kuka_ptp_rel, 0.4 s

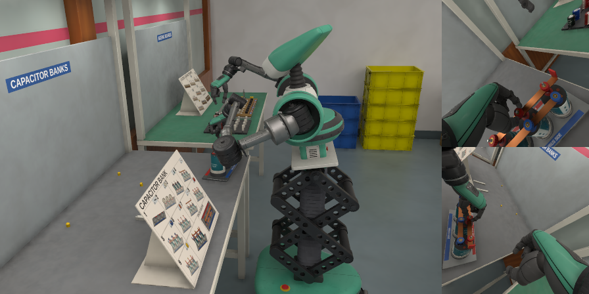R joints 60 81 -26 118 100 -77 -4, 448 -278 282, 1 1 -100, 76 64 2, 17, tips 15 25 124, 15 69 126, 6 44 74, -10 40 66, -21 39 59. L joints 73 19 -68 122 39 -99 65, 412 -67 158, -1 -1 -100, -94 34 0, 2, tips 6 -35 124, 25 -59 126, 7 -44 70, -9 -41 62, -22 -40 56. Torso joints 213. Base. Camera 85 1673 784, 17 -92 -36, -98 -17 -3

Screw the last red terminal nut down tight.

R: PTP_REL {A1 -0.03, A2 0.07, A3 0.02, A4 0.01, A5 0.06, A6 0.05, A7 -0.03}
R: GRIP(16.9)
L: GRIP(3.6)
L: SET_thumb({thumb_x -10.7, thumb_y 15.4, thumb_z 3.0})
L: SET_index({index_x 8.4, index_y -13.3, index_z 4.7})
